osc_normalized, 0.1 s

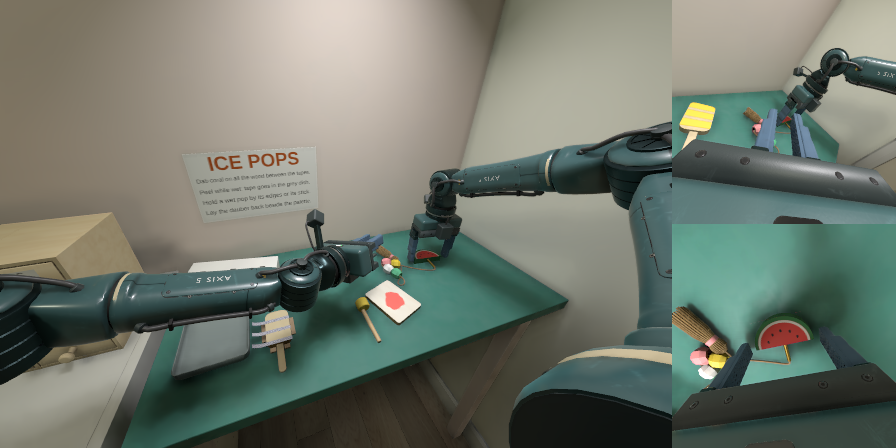R 488 -469 25, 1 1 -100, -19 -98 -1, 94. L 461 -262 139, 46 -88 -12, -82 -47 33, 20. Base. Camera 114 -35 400, 81 -33 -48, -38 -92 0

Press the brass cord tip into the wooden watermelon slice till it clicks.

[-0.001, 0.001, 0.113, 0.000, 0.000, 0.000, -0.71, 0.000, 0.000, 0.000, 0.000, 0.000, 0.000, 0.63, 0.000, 0.000, 0.000]
